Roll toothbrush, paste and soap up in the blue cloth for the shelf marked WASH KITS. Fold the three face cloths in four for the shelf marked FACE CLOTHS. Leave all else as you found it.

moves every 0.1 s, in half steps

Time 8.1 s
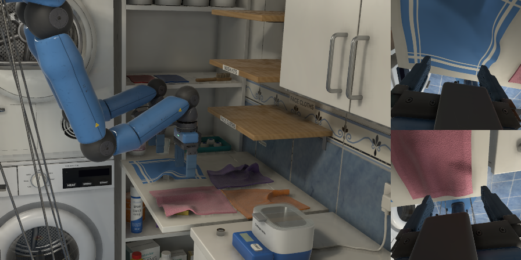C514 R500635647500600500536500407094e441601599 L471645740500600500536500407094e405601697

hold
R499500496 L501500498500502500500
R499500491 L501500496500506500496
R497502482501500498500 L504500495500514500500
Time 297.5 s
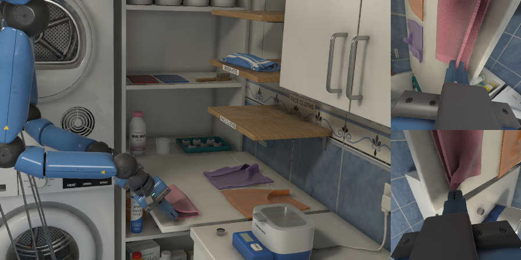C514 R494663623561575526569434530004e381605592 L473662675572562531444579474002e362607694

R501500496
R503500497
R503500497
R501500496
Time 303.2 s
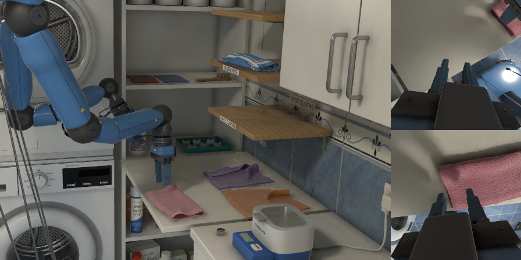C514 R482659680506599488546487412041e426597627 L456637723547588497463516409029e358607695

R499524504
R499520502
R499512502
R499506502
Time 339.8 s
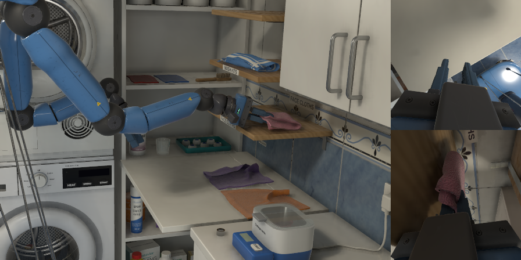C514 R568597669596528510528404503010e444589623 L456637723547588497463516409029e358607695

R481512494498500514500
R487508496499500510500
R490506497500500506500
hold
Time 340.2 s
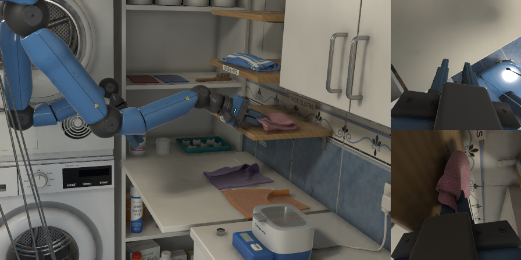C514 R565598668594534510534406503010e442591622 L456637723547588497463516409029e358607695

R498502499499500504500
hold
hold
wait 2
R502500501500500500518
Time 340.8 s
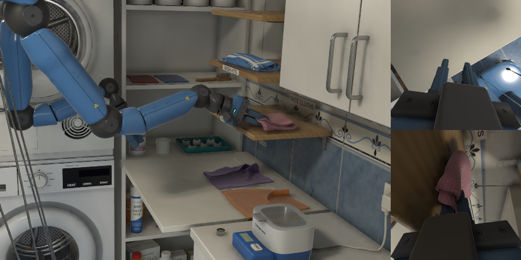C514 R565598668593535510535406504010e442591622 L456637723547588497463516409029e358607695

R502498501
R502496501
R502496501
R502496501
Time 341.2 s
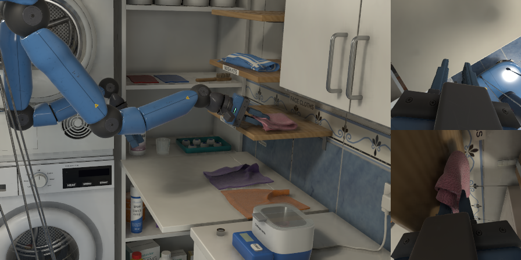C514 R565597668594534510534406504022e443590622 L456637723547588497463516409029e358607695

R500498500
hold
hold
R496504499
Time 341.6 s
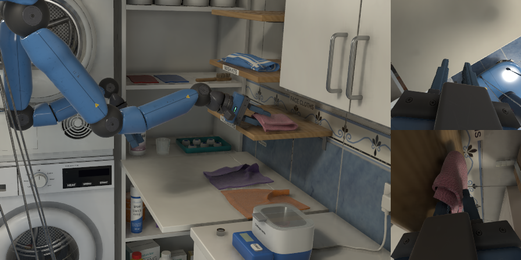C514 R565597668593534510534406504028e443590622 L456637723547588497463516409029e358607695

R490504497
R480502496
R474502496
R470500497
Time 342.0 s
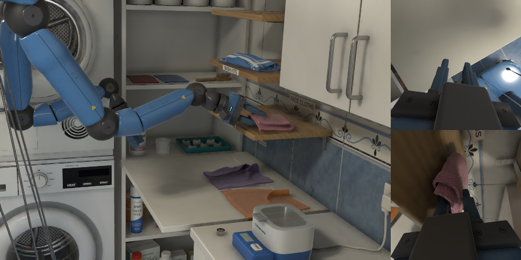C514 R562597668593534510534406504028e440592621 L456637723547588496463516409029e358607695

R467500498
R468500496
R468498496
R468496496
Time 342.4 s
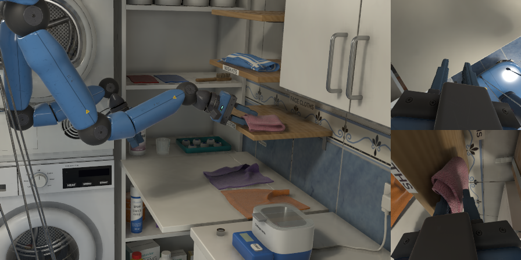C514 R554596667593535510535406504028e435595619 L456637723547588496463516409029e358607695

R470494497
R470494497
R470494497500500500503
R472492495
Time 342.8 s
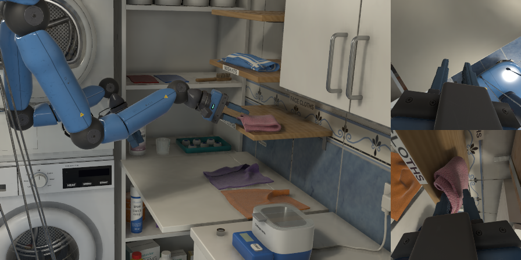C514 R548595667593535510535406504028e430598618 L456637723547588497463516409029e358607695

R474494496
R480496498
R488496498
R494498500
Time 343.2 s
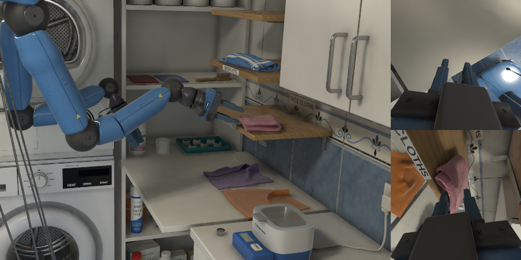C514 R543594666593535510535406504031e427599616 L456637723547588497463516409029e358607695

hold
hold
hold
R499500497504502499500
R495500496510502501500
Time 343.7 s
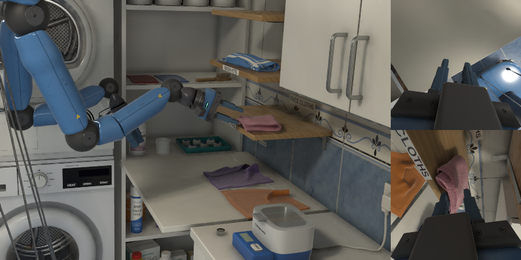C514 R543594666593535510535406502031e427600616 L456637723547588497463516409029e358607695

R489500494516502503500
R488498492522504505500
R486498491526506504500
R484500491528506505503
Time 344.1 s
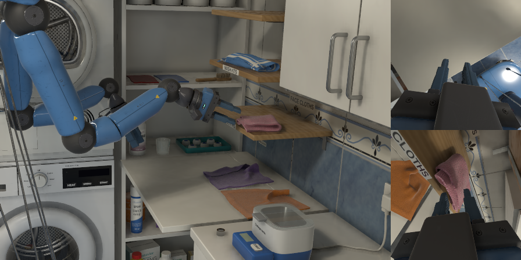C514 R540594664593535512537408487031e424601614 L456637723547588496463516409029e358607695

R485500493528506505500
R488500492528506505504
R492500493528504505500
R494500494528504505500
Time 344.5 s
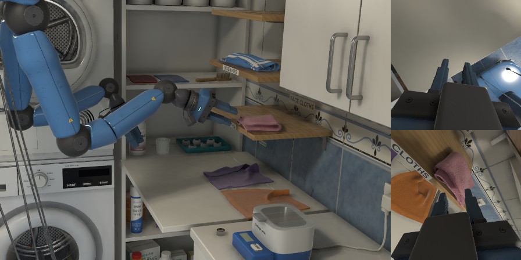C514 R537594663592535516539414466035e422602612 L456637723547588496463516409029e358607695

R495502496527506507500
R497502495527506508506
R499502496527506508500
R499502496527506508503
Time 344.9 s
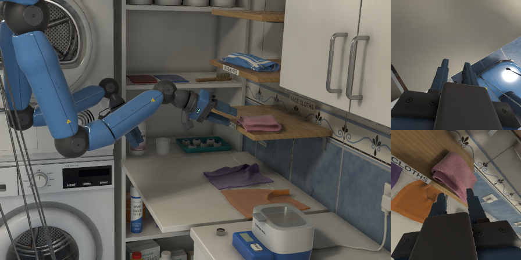C514 R537594662591536520541426447041e421603610 L456637723547588497463516409029e358607695

R499502496527506508500
R499504496527506508503
R499506496526506510500
R499506496526504510504
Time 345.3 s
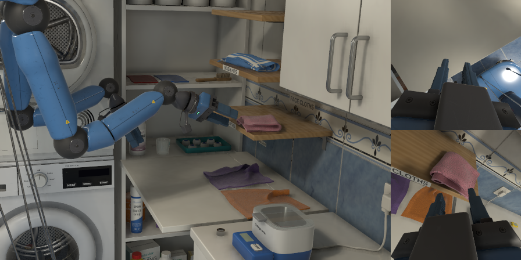C514 R536595661590537522542439433047e421603609 L456637723547588497463516409029e358607695

R499506496527504508500
R499506496527506508503
R501506496526506510500
R501506496526506510503
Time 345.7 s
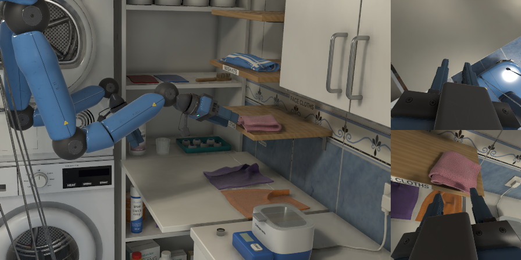C514 R537597660588539527543460419054e420603608 L456637723547588497463516409029e358607695

R501506498529506509500
R499506497529504509503
R499506497527504508500
R500506500525506508500
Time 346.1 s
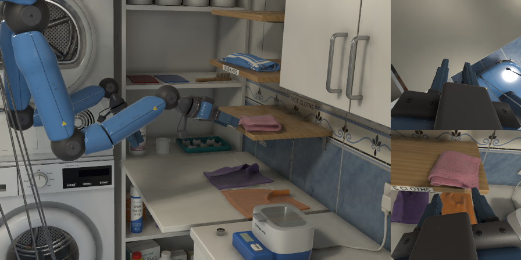C514 R536598659587538532541481411060e419604606 L456637723547588496463516409029e358607695

R505506504524508510500
R511506506520508509500
R511504506515506507500
R510502503511504504500
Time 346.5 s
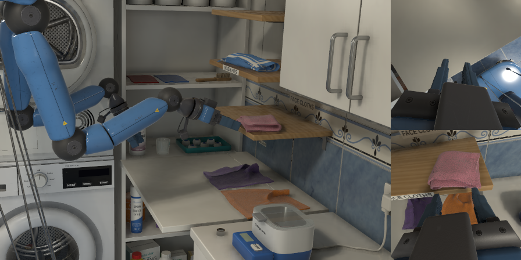C514 R538599660586538533537498407060e420603607 L456637723547588497463516409029e358607695

R504500501506504502500
R500500500
hold
hold
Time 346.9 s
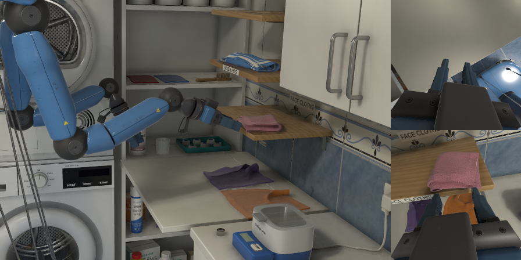C514 R539599661587538533535500406060e421603607 L456637723547588497463516409029e358607695

R500492500499500502500
R500482500499500504495
R504470501499502504500
R506462502498502506491
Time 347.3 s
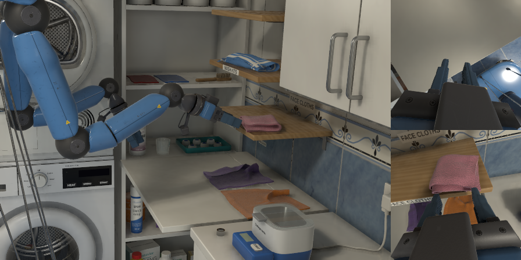C514 R539596661586540532535501406060e423602608 L456637723547588497463516409029e358607695

R508462502498502508500
R511470504495504509500
R515482507496504507500
R518492508498502506500
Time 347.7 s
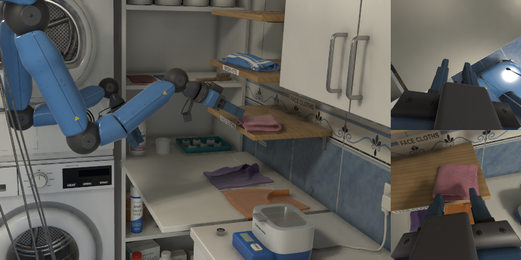C514 R541589661584545529533500405051e429600612 L456637723547588497463516409029e358607695

R526498510499502504500
R534500513499502502500
R541502515499502502500
R545502516499502504500
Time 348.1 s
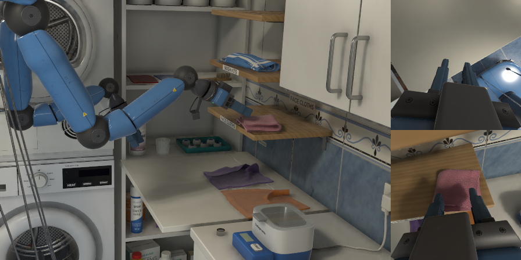C514 R549589664583548527531500405051e436596615 L456637723547588497463516409029e358607695

R545502516
R543500516499502502500
R538502514499502502500
R530504512499502502500
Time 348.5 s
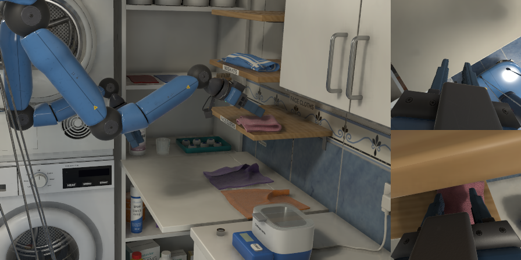C514 R559590668583550526530500405051e444591619 L456637723547588497463516409029e358607695

R522512509499502502500
R517520507
R510522503
R506518502
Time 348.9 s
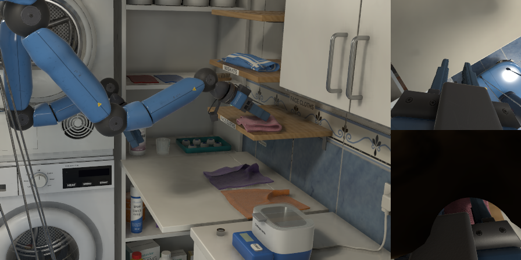C514 R562593669583551525529500404051e446589620 L456637723547588497463516409029e358607695

R502510501500500500497
hold
hold
R500500500500500500496
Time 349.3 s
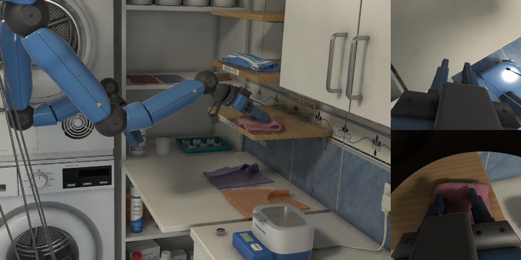C514 R563595669583550525529500404051e446589620 L456637723547588497463516409029e358607695

R500500500500500500509
hold
hold
R500502500
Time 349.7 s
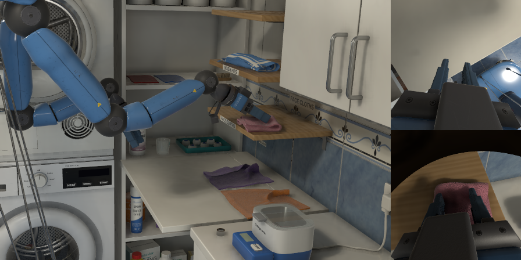C514 R563595669583550525529500404050e446589620 L456637723547588497463516409029e358607695

R500504500
R500506500
R500506500
R500506500
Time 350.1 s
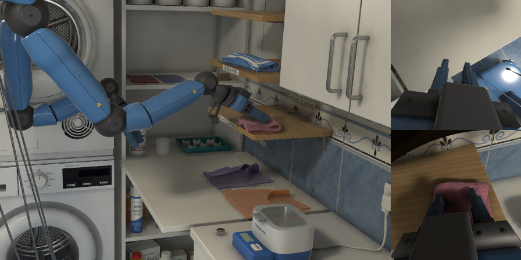C514 R563595669583550525529500404050e446589620 L456637723547588497463516409029e358607695

R500508500
hold
R500506500
hold
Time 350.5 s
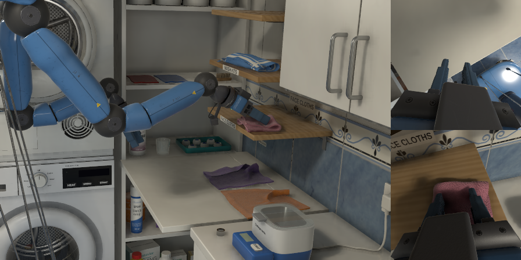C514 R563596669583550525529500404050e446589620 L456637723547588497463516409029e358607695

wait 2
R498506499
R496506499
R492504498
R489504496
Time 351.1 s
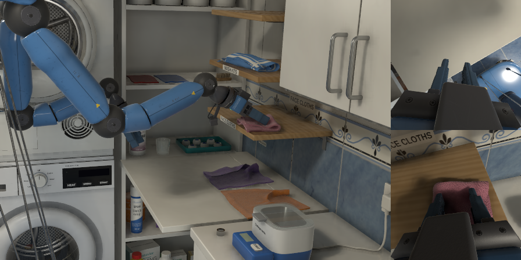C514 R562596669583550525529500404050e445590619 L456637723547588497463516409029e358607695

R487504494
R487504494
R487504494
R487504494
